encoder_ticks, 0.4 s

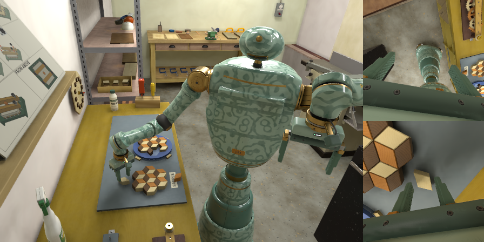R joints 4 31 17 89 74 -125 -40, 346 -501 61, 0 0 -100, 93 -35 0, 43. L joints 129 32 -109 80 161 -120 86, 481 200 502, 0 0 -100, 0 -100 0, 110. Torso joints 481. Base. Camera 1087 69 935, -80 -30 -52, -37 93 4
2098,2405,2244,3065,2885,623,1588,43,3517,2411,802,2963,3878,688,3022,110,481,0,0,2048

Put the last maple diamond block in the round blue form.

2097,2399,2232,3030,2844,683,1543,43,3517,2411,802,2963,3878,688,3022,110,481,0,0,2048
